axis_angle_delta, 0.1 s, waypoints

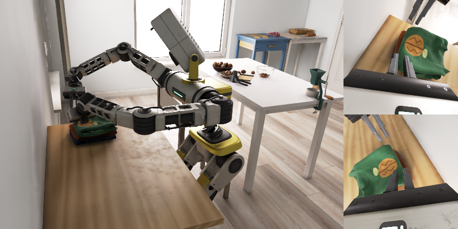R 497 -375 121, 24 69 -68, 95 -32 0, 15. L 507 -226 122, 7 -70 -71, -99 -10 0, 15. Base. Camera 713 1041 710, -44 -80 -41, -88 47 3

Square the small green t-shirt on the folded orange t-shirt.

right position: -0.3 0.4 -0.2
left position: -0.2 0.1 -0.4
base: -0.1 0.0 0.0
